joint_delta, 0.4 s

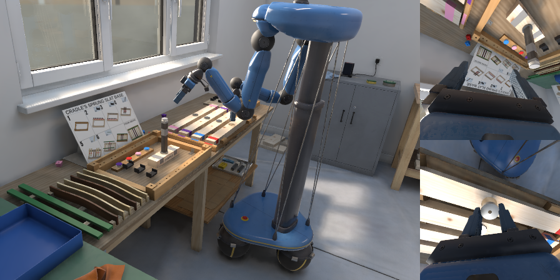R joints -45 3 105 0 -109 0, 342 47 84, 0 0 -100, -71 71 0, 38. L joints 40 1 140 0 -106 0, 386 475 281, 44 38 -82, -65 76 0, 94. Torso joints 709. Base. Camera -824 1576 790, 60 -68 -41, -73 -68 7

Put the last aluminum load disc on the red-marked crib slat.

R502496477500527498490 B500500500
